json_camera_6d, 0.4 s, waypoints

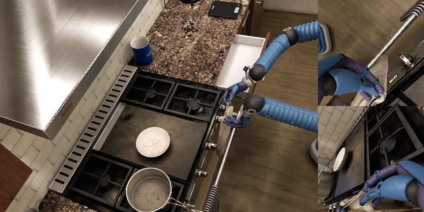R 373 -12 1579, -38 79 -48, -70 9 71, 0, tips 14 36 143, 22 50 143, 5 50 143, -11 42 138. L 344 75 1512, -61 6 79, -65 -61 -45, 0, tips 11 -40 143, 23 -39 141, 7 -50 146, -11 -43 138. Camera 2310, -17 -59 -79
{"right": {"position": [0.373, -0.012, 1.579], "rotation": [-0.607, -0.605, -0.515, -0.696, 0.092, 0.712], "gripper": 0.000, "thumb": [0.014, 0.036, 0.143], "index": [0.022, 0.050, 0.143], "middle": [0.005, 0.050, 0.143], "ring": [-0.011, 0.042, 0.138]}, "left": {"position": [0.344, 0.075, 1.512], "rotation": [-0.455, 0.790, -0.412, -0.652, -0.610, -0.450], "gripper": 0.000, "thumb": [0.011, -0.040, 0.143], "index": [0.023, -0.039, 0.141], "middle": [0.007, -0.050, 0.146], "ring": [-0.011, -0.043, 0.138]}}

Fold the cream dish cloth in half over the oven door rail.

{"right": {"position": [0.370, -0.011, 1.582], "rotation": [-0.764, -0.589, -0.264, -0.497, 0.276, 0.823], "gripper": 0.000, "thumb": [0.017, 0.065, 0.138], "index": [0.019, 0.034, 0.135], "middle": [0.005, 0.040, 0.138], "ring": [-0.011, 0.042, 0.138]}, "left": {"position": [0.343, 0.076, 1.512], "rotation": [-0.454, 0.790, -0.413, -0.652, -0.610, -0.450], "gripper": 0.000, "thumb": [0.016, -0.059, 0.140], "index": [0.020, -0.033, 0.138], "middle": [0.006, -0.038, 0.140], "ring": [-0.010, -0.043, 0.138]}}
